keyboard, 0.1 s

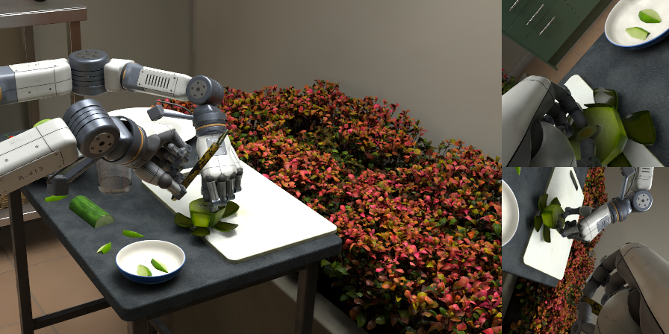R -74 518 1026, 72 68 10, -13 0 99, 0, tips 18 35 106, 19 55 108, 7 45 62, -10 43 56, -22 42 51. L -46 676 1270, 1 100 2, -32 -1 95, 5, tips 18 -32 106, 19 -60 107, 6 -44 74, -10 -40 66, -21 -39 59. Camera 722, 2 42 91, 100 -5 0

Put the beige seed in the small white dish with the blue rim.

R> x1 L> x5
